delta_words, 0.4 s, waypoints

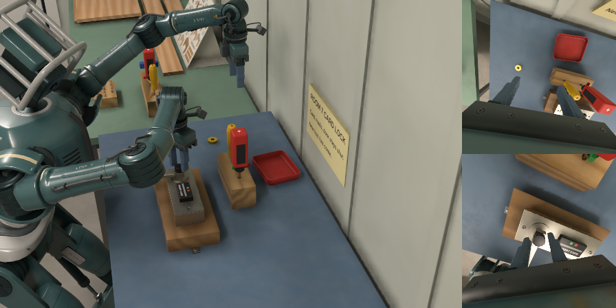R -169 959 1398, 1 100 0, 75 0 -66, 35. L -3 817 1642, 0 100 0, 26 0 -97, 74. Base. Camera 1932, -1 55 83, 100 2 0

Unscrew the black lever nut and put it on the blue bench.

R right 0 cw 52 L right 0 B500500500
